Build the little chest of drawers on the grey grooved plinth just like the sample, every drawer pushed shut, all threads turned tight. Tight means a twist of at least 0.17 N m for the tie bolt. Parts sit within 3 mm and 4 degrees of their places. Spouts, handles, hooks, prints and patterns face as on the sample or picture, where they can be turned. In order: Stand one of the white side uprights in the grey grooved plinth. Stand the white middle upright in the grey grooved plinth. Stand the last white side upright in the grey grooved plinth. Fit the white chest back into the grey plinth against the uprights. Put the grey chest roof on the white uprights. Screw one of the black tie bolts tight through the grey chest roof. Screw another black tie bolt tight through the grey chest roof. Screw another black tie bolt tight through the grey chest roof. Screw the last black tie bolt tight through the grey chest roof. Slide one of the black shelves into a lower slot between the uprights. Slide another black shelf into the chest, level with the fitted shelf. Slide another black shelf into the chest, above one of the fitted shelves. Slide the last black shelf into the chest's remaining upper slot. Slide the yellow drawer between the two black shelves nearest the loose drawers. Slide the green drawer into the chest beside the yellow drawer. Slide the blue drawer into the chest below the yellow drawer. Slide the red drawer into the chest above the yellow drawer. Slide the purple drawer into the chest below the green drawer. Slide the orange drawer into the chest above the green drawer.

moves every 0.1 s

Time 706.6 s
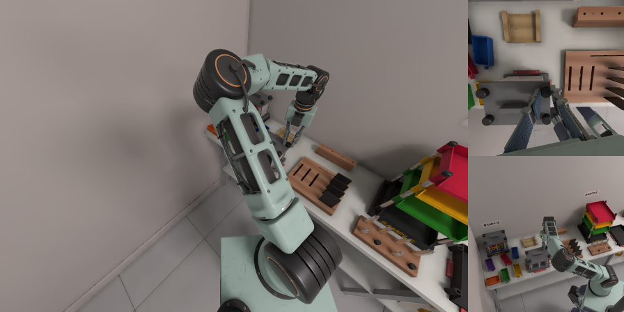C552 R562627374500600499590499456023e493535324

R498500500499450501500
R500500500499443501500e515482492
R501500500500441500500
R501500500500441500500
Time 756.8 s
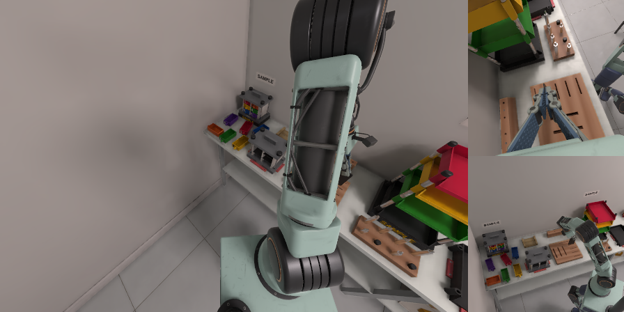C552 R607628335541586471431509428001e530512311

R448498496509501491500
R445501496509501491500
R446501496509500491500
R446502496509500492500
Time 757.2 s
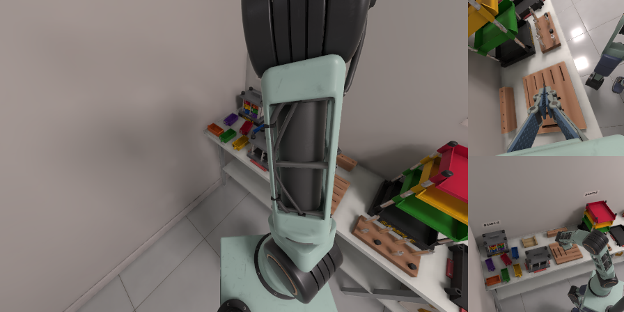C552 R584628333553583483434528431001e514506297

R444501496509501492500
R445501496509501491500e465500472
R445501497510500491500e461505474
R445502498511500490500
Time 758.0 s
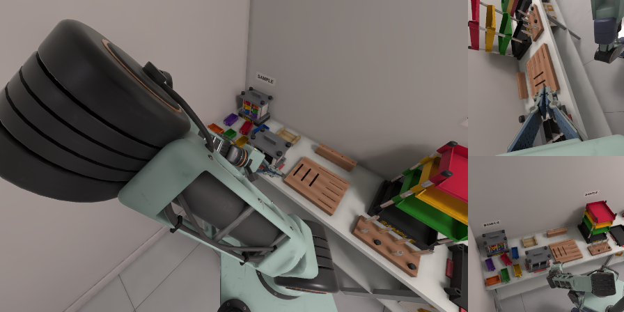C552 R538630334580559510452572450001e475517274

R450507519520500480500
R451508522522500479500
R453508523523500479500e450582482
R454508523522500479500e460588486
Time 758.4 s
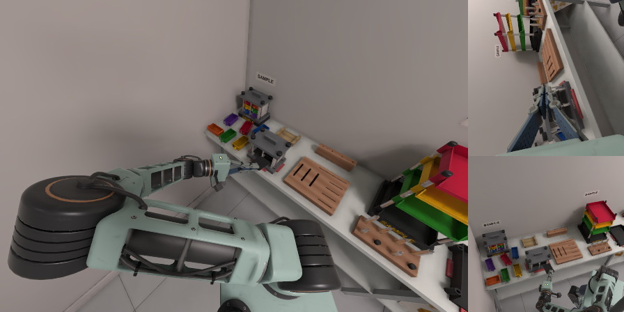C552 R518633344594525523480596479001e449549265

R459508521520499481500e473581493
R468508519516499484500
R481509517511500489500
R495509515505500495500
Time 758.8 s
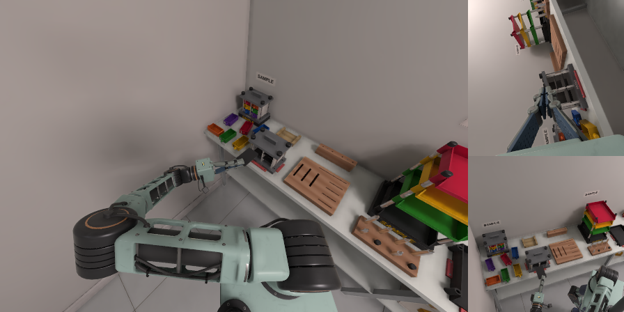C552 R506637351597500526501600499001e441578265

R503507510
hold
hold
hold
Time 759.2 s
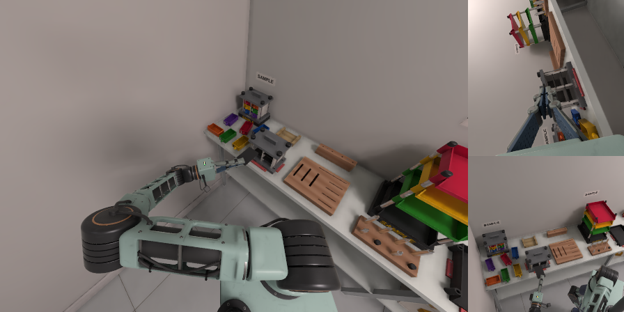C552 R507638353596500526501600499001e441581268

hold
R500500501
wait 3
R502506502
R505513505501500500500
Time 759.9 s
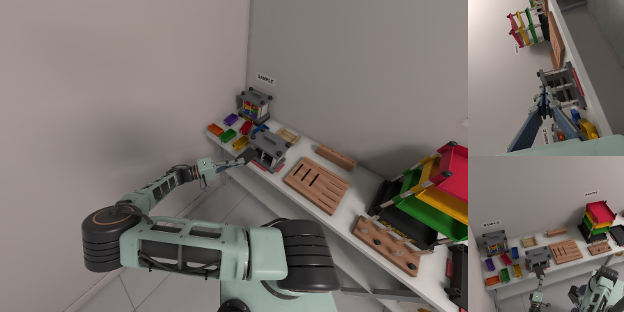C552 R507639354596500526500600499001e441582268

R509517509
R511517511
R510510511500499500500
R509503509
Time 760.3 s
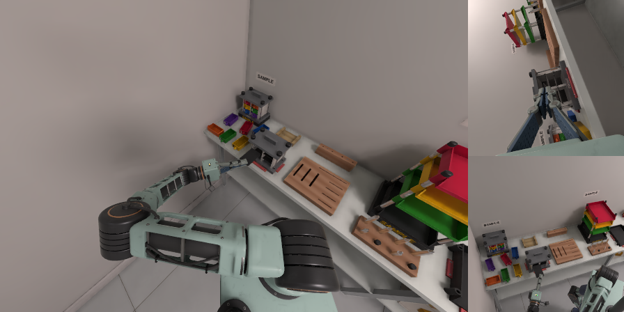C552 R511646358596499527501600500001e442588273

R509500509
R510500510
R514500515
R519499520
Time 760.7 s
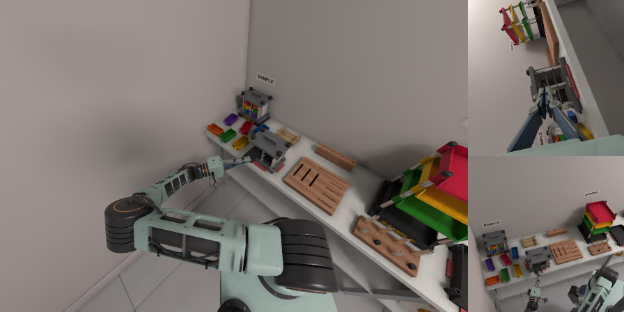C552 R516646362596499527501600500001e442589277

R523499524
R524500525
R521500522
R518499518
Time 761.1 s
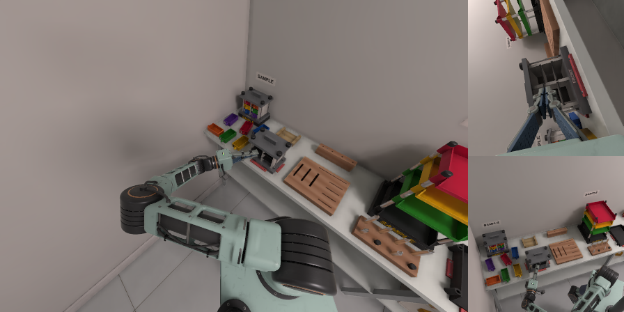C552 R526646372596500526501600500001e444591286

R513499513
R508499509
R504500505
hold
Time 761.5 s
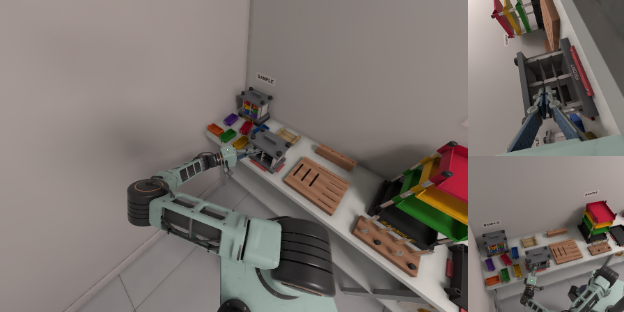C552 R530646376596500527500600500001e446592290

hold
R501499500500500500512
hold
hold
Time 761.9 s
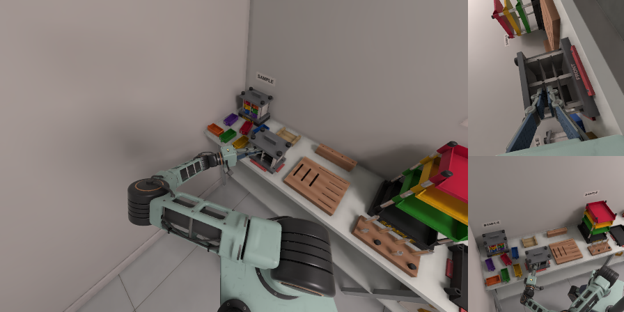C552 R530645377596500526500600500015e446592290

hold
hold
hold
R494501494500500500506
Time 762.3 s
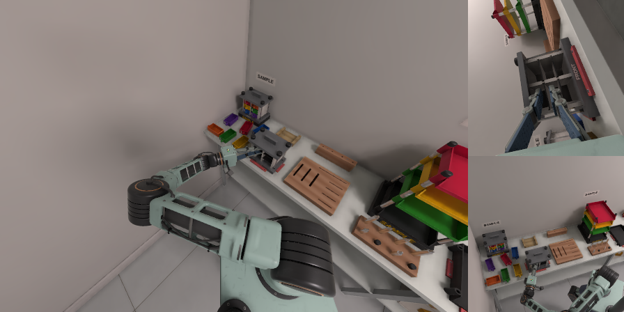C552 R530645376596500527500600500018e446592290

R488501488
R483500483
R482500484499499501500
R485501492496495503500
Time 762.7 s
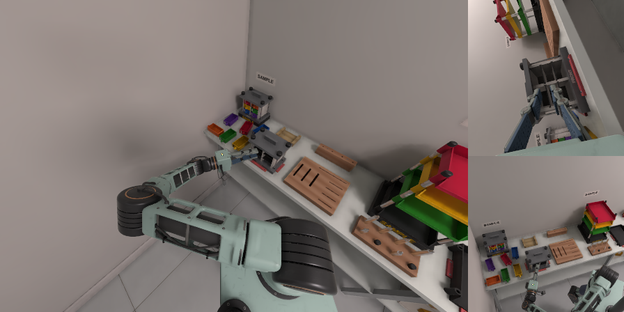C552 R523646370596501529499600499024e444590284

R488501502491490506500
R486502512485484509500
R483503517479479511500
R480503518475475511500
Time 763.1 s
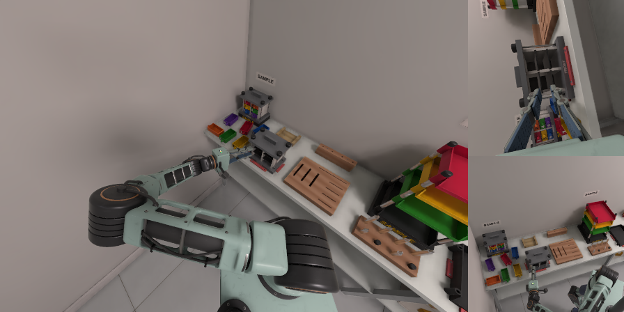C552 R516647375584524549489595472024e443575277

R479503518472473509500
R479503517471473507500
R481503517470473504500
R484503516470473500500
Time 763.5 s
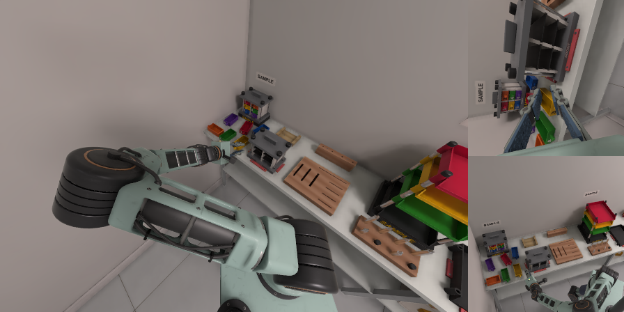C552 R507648382557556560502573431024e450550278

R486503514470473497500
R487503513470473494500
R489501514471474492500
R491500514473474489500
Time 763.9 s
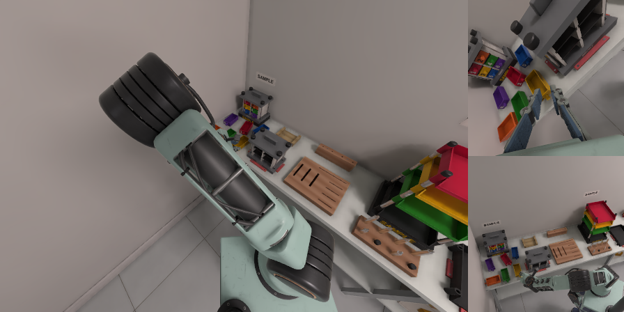C552 R501649388541576551538536415024e473528296

R493499512476475487500
R495500508480478488500
R497501506484483490500
R499501504489488492500
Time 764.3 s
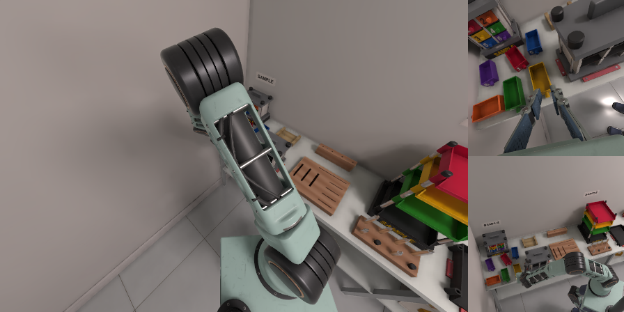C552 R499649392541582541566505425024e488524309

R499501502494493495500
R499501501497496498500
R500500501499499499500
hold
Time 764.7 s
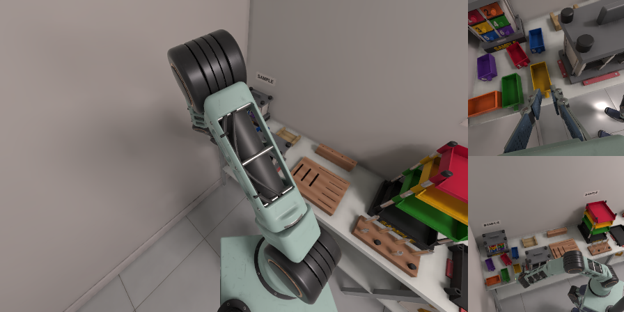C552 R499649392542582540570499428024e489525311

hold
hold
hold
R496506498
R493513497
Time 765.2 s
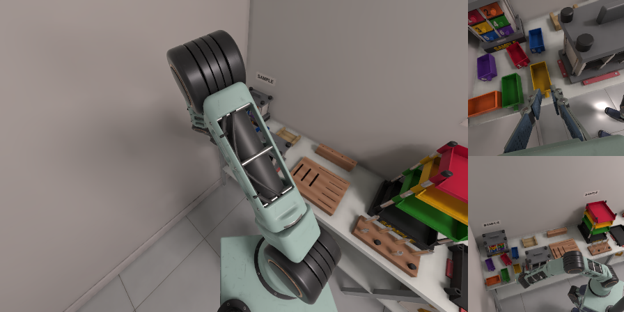C552 R498650392542582540569499428024e488525311

R493519497500499501500
R496522498
R499518500
R501512502
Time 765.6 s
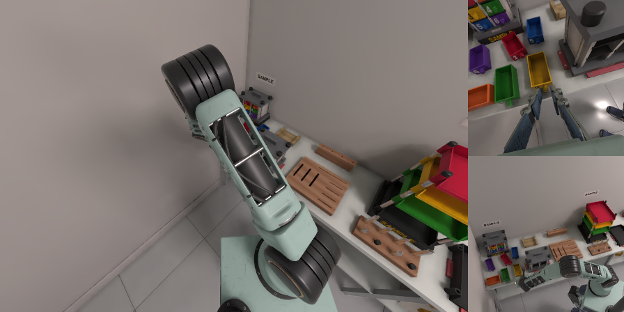C552 R497658391541582540570500429024e485530313

R502506502
R501502500
hold
hold
